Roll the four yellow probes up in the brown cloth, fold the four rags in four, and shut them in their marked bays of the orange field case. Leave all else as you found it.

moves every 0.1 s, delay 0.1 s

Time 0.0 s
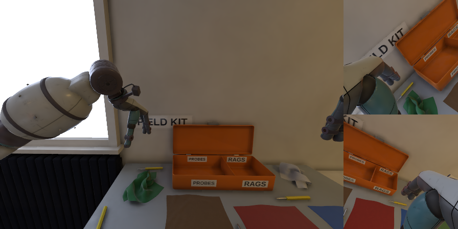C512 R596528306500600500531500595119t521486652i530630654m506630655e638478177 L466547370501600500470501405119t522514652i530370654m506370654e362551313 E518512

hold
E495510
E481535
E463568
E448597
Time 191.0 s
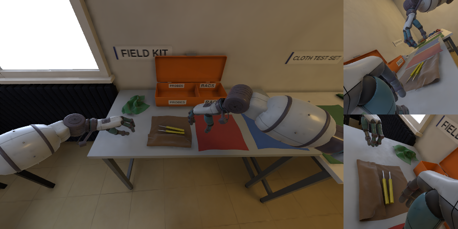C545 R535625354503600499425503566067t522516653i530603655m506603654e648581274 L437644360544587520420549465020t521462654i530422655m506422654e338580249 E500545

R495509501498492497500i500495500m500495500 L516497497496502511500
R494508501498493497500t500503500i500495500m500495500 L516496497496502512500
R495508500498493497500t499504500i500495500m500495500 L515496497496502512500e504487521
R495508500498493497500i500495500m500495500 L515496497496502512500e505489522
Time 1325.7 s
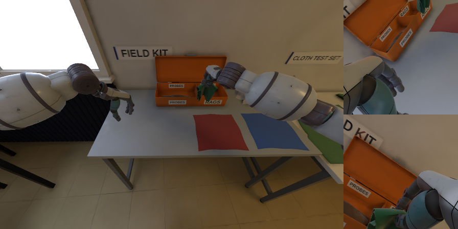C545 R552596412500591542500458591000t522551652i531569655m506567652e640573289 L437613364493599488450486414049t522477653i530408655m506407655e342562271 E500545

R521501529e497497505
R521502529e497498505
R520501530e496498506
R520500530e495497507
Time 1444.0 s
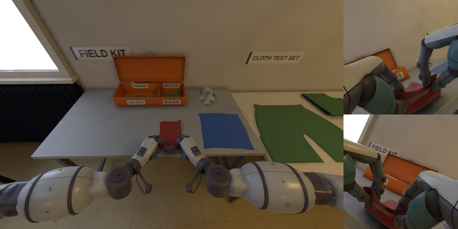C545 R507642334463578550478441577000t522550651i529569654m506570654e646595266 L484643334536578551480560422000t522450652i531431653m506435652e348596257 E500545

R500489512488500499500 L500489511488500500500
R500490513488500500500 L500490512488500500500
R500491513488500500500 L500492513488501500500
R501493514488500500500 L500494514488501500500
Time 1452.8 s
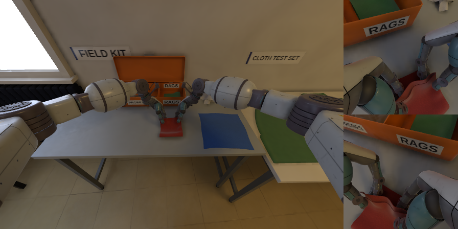C545 R509644382464563431478566572012t521542653i530574654m506575654e610568316 L485645382537563432479434428012t521458653i530426655m506426654e385573313 E500545

Rt501500500
Rt500498500i500503500m500503500 Lt500503500i500497500m500497500
R500499500
L500500500
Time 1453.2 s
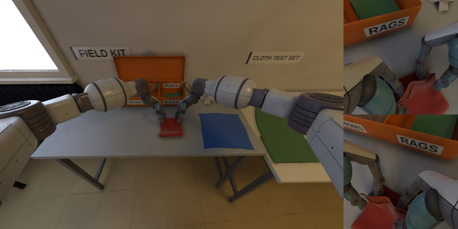C545 R509644382464563431478566572016t521540653i530577655m506577655e611567316 L485645382537563432479434428016t521461653i530424654m506423654e385572313 E500545

Ri500500499m500500499
Rt500496500i500503500m500503500 Lt500503500i500497500m500496500
R500499500 L500499500
Rm500503500 Li500497500
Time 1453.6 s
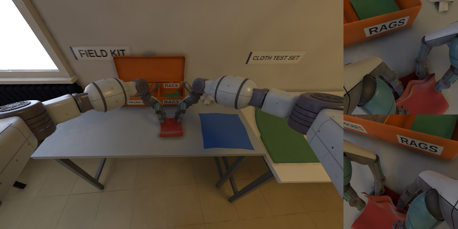C545 R509644382464563431478566572022t521537653i530579654m506579654e611567316 L485645382537563432479434428023t521463653i530421654m506420654e385572313 E500545

hold
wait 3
R500500502 L499500502
R500499503i500501500 L499499504t501501500
R500499506 L499499506
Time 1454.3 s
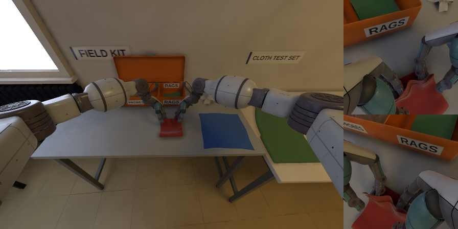C545 R509643382464563431478566572025t521535653i530581655m506581654e610567316 L485644382537563432479434428026t521465653i530419654m506418654e385572313 E500545

R501498509t500499500m500501500 L500498508t500501500
R502497511 L499497511
R501496512 L499496513t500501500i500499500m500499500
R501496513 L499496513
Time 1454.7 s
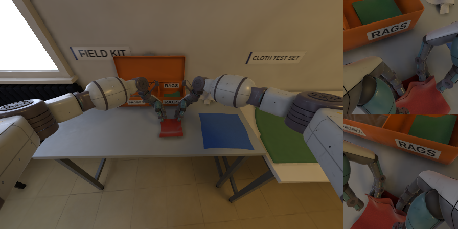C545 R509642385464563431478566572027t521534653i530582655m506582654e609567317 L485644385537563432479434428027t521465653i530419654m506418654e387572314 E500545

R501495513 L498495512e508494506
R502494513 L498495512
R502494512t500499500i500501500m500501500 L498494512
R502495511 L498495511
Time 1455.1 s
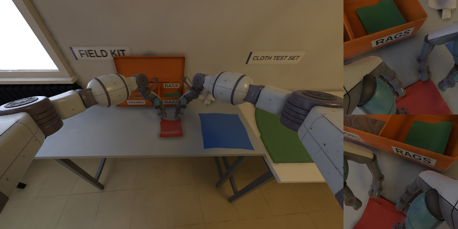C545 R510640391464563431478566572027t521534653i530582655m506582654e604566320 L484642391537563432479434428028t521466653i530418654m506417654e391571317 E500545

R502494512 L498493512
R502492512500500499500 L498493512
R502494511 L498494511t500501500i500499500m500499500
R501494510 L498494510
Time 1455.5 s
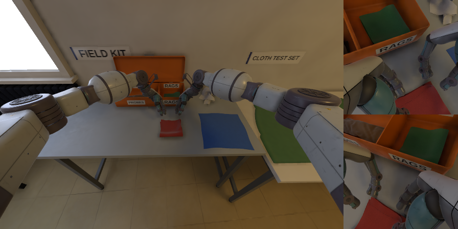C545 R510638395465563431478566572029t521533653i530583655m506583654e602566321 L483639395538563432479434428028t521466653i530418654m506417654e393570319 E500545

R501495509 L499494509
R501496506 L499496507
R501498504 L499497505
R500499502
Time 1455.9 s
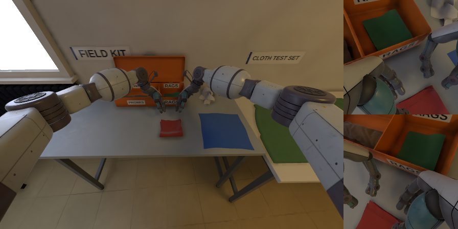C545 R511636399465563431478566572029t521533653i530583655m506583654e599565322 L483637399537563432479434428030t521467653i530417655m505417654e396569320 E500545

hold
hold
hold
R500500499501500500500t501499500i500501500m500501500 L498498497502500500500
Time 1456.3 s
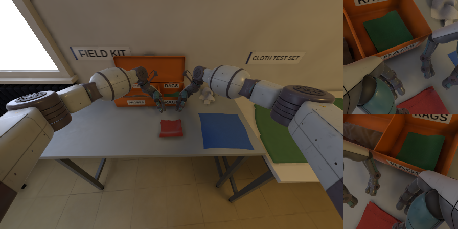C545 R511636399465563431478566572029t521533653i530583655m506583654e599565323 L483637399537563432480434428030t521467653i530417655m505417654e396569320 E500545

R499499497502499499500t501498500i500502500 L496496494505500500500t500501500i500499500m500499500
R498498494503498498500m500501500e506493499 L491492489509500500500
R497497491503497498500m500501500e508492499 L488488485512500500500t500502500i500499500m500499500e462489482
R497496489504496498500t500499500i500501500m500502500 L484486481516500500500t500502500i500498500m500498500
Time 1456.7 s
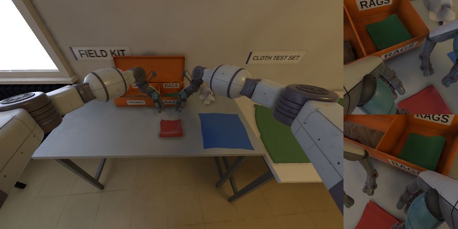C545 R510635398467566432478564573032t522532653i530584655m506584654e600563322 L480635396537569438480441422031t521468653i530416655m505416654e390568317 E500545

R496496487505495497500t500499500i500501500 L483484478518500500500m500499500
R496496487506495497500t500498500i500502500m500502500 L482483477519500500500t500502500i500498500m500498500
R496496487506495497500 L482483477519500500500
R497497487506495497500t500497500i500502500m500502500 L482485476518500500500t500502500i500498500m500498500
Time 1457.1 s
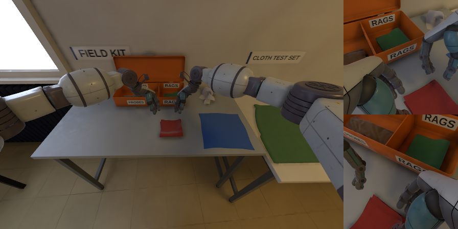C545 R510634393474572436476559577035t521530653i530586655m506586654e604560321 L473628389536583458480463410036t521470653i530414655m505414654e371562306 E500545

R496497487506495496500t500498500 L484487475518501500500i500499500
R496497487506495496500t500498500i500502500m500502500 L489492472518502501500t500502500i500498500m500498500e467494465
R496497487506495497500 L494499468518502502500i500499500e473497468
R497496487505495497500t500498500i500502500m500502500 L498505464518503503500i500499500
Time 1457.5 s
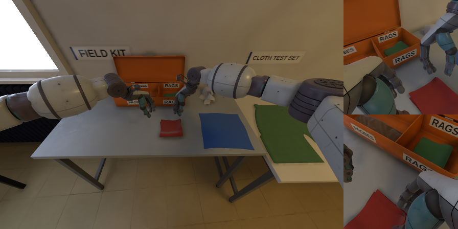C545 R508633388483579441473554580039t521528653i530588655m506588654e608557320 L468624379534592481479488403039t521472653i530412655m505412655e356560292 E500545

R497497487505495497500 L500509462518504504500t501502500i500499500m500499500
R496497487506495496500t500497500i500502500m500502500e504489499 L501510463518504505500
R496497487506495496500t500498500 L501510463518503505500i500499500
R496497487506495497500t500497500i500502500m500502500 L502510463518503504500
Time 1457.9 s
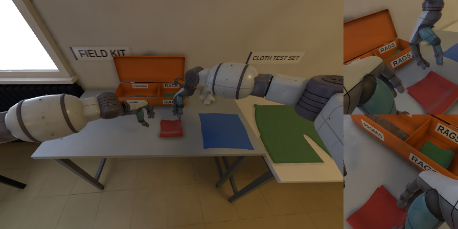C545 R507632383491584447470548582044t521526653i530590655m505590654e610554319 L467628365528596504474512404042t521474653i530411655m505411655e347563279 E500545

R496498487505495497500t500499500 L501510463518504504500t500501500i500499500m500499500
R495498485505495496500t500497500i500503500m500503500 L501510463518504505500
R494499485506496496500t500499500i500501500m500501500 L501510463518503505500e491516473
R493503483506496496500t500497500i500502500m500502500 L501513462518503504500e492518473
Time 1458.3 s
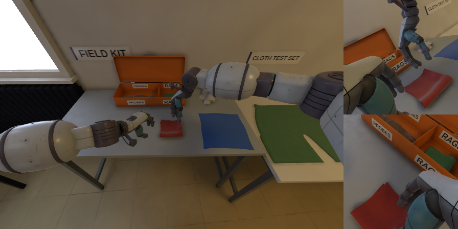C545 R506632377498589454467543584049t521523653i530593655m505593655e612551318 L467631351523594527468534412044t521474653i530410655m505410655e342570267 E500545

R493504483505497496500t501499500e501494501 L502514462518503502500e495519472
R493505482505497496500t501497500i500503500m500503500e499494501 L504517462517501499500
R492504483505498496500t500499500i500501500m500501500 L507518463516500496500
R492507482505498497500t500497500i500502500m500502500 L509522462515500494500
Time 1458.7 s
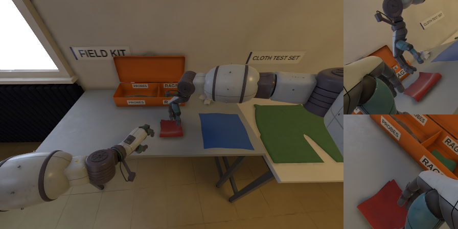C545 R504633371505592462465538586053t522521653i530595655m505595655e612549318 L469636336523584549465554423044t521474653i530410655m505409655e339577256 E500545

R493507483504498497500t500499500 L509522463515499493500t500502500i500499500m500499500
R494508484504498497500t500497500i500503500m500503500 L511524466516498493500t500503500i500497500m500497500
R494510486504498497500 L512526470517497493500t500501500i500499500m500499500e515540484
R495514490503498497500 L513528476517495493500t500504500i500496500m501496500
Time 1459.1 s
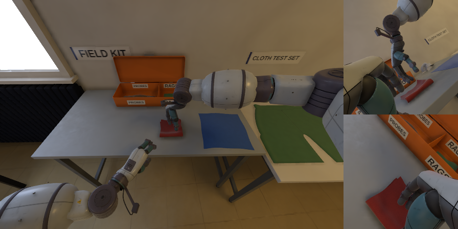C545 R501636364510594468465534587058t521519653i530597655m505598655e611549319 L473643322529569566472572437048t521476653i530408655m505408655e341590245 E500545

R497516495e495504503 L514527483517494493500t500501500i500499500m501499500
R499517498e496505502 L516527490515495494500t500504500i500496500m500496500
R500514500 L516525495513496495500t500501500i500499500m500499500
R501510500 L513520499509498496500t500504500i500496500m500496500
